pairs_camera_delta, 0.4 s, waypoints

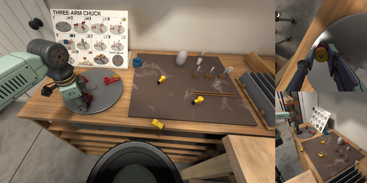R -236 55 507, 0 63 77, -45 -69 57, 27. Camera 1337, 0 -63 -78

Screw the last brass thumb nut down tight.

position x=+0 y=+0 z=+0 rotation rx=+0.0 ry=+17.2 rz=+21.1 grip=-8
